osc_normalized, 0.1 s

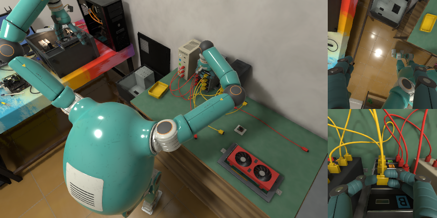R 617 -250 939, 20 -5 -98, 28 96 1, 15, tips 0 -18 129, 12 11 130, -12 17 131. L 329 389 1221, 0 0 -100, 0 -100 0, 126, tips 0 75 145, 12 -74 147, -12 -74 147. Base. Camera -250 -402 1722, 55 28 -79, 41 -91 -4

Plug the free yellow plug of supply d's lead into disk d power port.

[0.000, 0.000, 0.000, 0.000, 0.000, 0.000, 0.49, 0.000, -0.026, 0.009, 0.000, 0.029, 0.003, 0.000, 0.024, 0.003, 0.000, 0.000, 0.000, 0.000, 0.000, 0.000, -1.00, 0.000, 0.000, 0.000, 0.000, 0.000, 0.000, 0.000, 0.000, 0.000, 0.000, 0.000, 0.000]
